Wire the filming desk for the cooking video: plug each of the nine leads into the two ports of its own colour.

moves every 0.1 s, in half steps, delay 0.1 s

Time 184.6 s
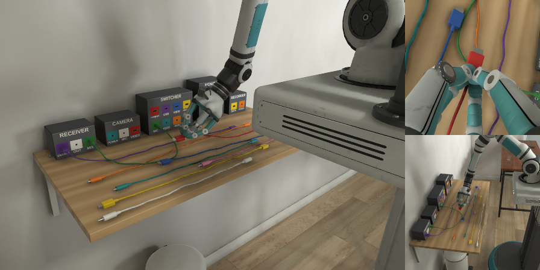C522 R488584472438573471480522596004t500493646i500502644m507510646r497511645l491496645e547445452

R488492484500510500500
R479492476500516500500
R469492471501520499500
R464494465501524499500
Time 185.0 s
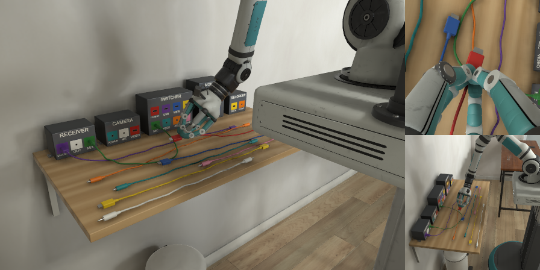C522 R485582469436573475487522597004t500493646i500502644m507510646r497511645l491496645e545443450

R464494462500526500500
R465496461500526500500
R464498462501526499500
R464500462501526499500
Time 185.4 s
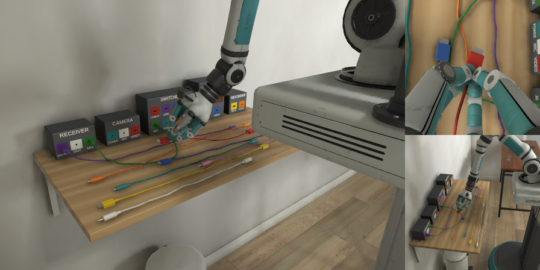C522 R477582462433573488505521598004t500493646i500502644m507510646r497511645l491496645e539440442

R467500465500526500500
R471500470500524500500
R476502476500518500500
R483502481500514500500
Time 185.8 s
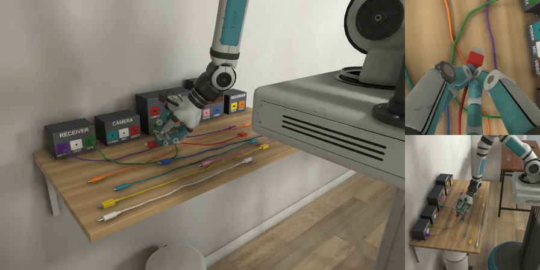C522 R469582454433574501524521595004t500493646i500502644m507510646r497511645l491496645e532438434

R491502487500510500500
R496500493
R499498499497502500500
R501496504494502500500
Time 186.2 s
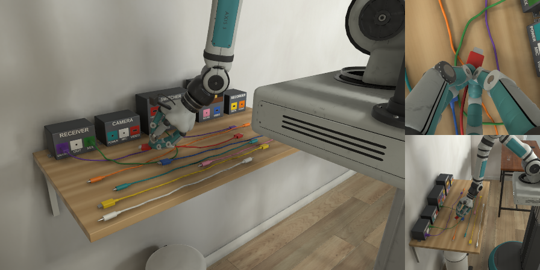C522 R466583451433574506531521593004t500493646i500502644m507510646r497511645l491496645e529438431

R499494508490504498500
R499494511485506495500
R498496510482506492500
R498496510482506489500
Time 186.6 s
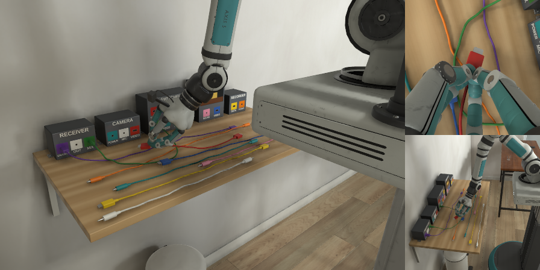C522 R466583453435576502534527590004t500493646i500502644m507510646r497511645l491496645e530438431

R499496511482508486500
R498496513485508484500
R498498513490508485500
R499498511492508485500
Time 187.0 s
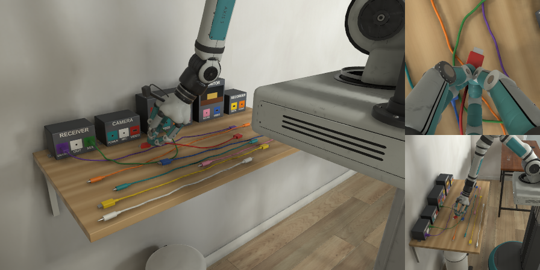C522 R465582455443582495542534584004t500493646i500502644m507510646r497511645l491496645e531437431

R499498511495510483500
R496498514498512483500
R496498514502514485500
R496498514505516485500
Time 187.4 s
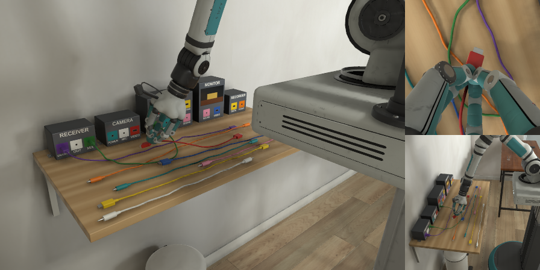C522 R464583458453588496552531580004t500493646i500502644m507510646r497511645l491496645e530437430

R495498518508522488500
R493500522510528491500
R493502528512534495500
R490502531511536501500
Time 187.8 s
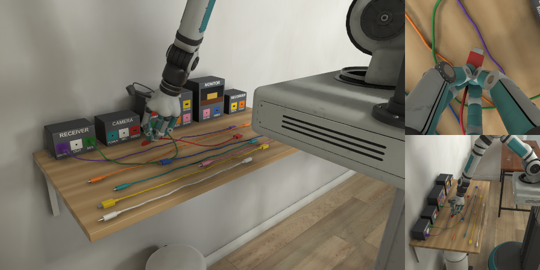C522 R463583462462592508566521572004t500493646i500502644m507510646r497511645l491496645e527437427

R490500528513532502500
R496498517508518501500
hold
hold
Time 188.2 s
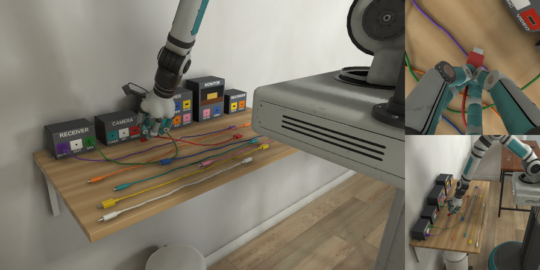C522 R460583468465591523580516557004t500493646i500502644m507510646r497511645l491496645e525438425

hold
hold
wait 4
R504500502506504498500
R501500504510506496500
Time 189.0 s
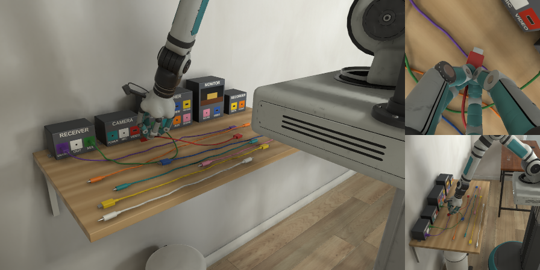C522 R460583468465591523580516557004t500493646i500502644m507510646r497511645l491496645e525438425

R498500510508512501500
R496500517507518505500
R496504520508522506500
R493504522514522506500
